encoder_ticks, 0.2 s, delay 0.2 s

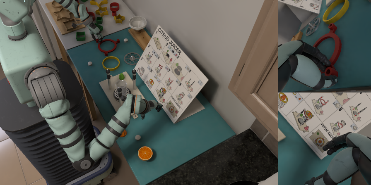R joints -1 34 2 125 60 -96 40, 393 -318 931, 1 0 -100, 99 10 1, 68, tips 13 -1 105, 18 79 105, 3 79 105. L joints 51 74 -96 81 -18 32 61, 412 366 818, 4 -7 -100, -49 87 -9, 20, tips 13 -22 105, 18 -56 105, 3 -54 105. Torso joints 332. Base. Camera 33 -878 1999, 28 52 -81, 88 -48 -1
2041,2430,2075,3467,2726,959,2508,68,13,-1,105,18,79,105,3,79,105,2633,2887,952,2968,1847,2408,2739,20,13,-22,105,18,-56,105,3,-54,105,332,0,0,2048

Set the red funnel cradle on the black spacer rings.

2043,2429,2075,3468,2726,957,2510,68,13,-2,105,18,79,105,3,79,105,2632,2883,950,2962,1846,2407,2739,3,13,-21,104,17,-47,105,3,-46,105,332,0,0,2048
